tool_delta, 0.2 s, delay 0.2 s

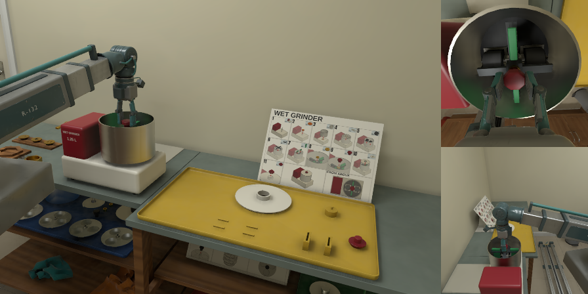R -318 414 1255, 0 100 0, 93 0 -36, 38. Base. Camera 654, 2 37 93, 100 -5 0

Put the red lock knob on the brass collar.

R500500500500500613462
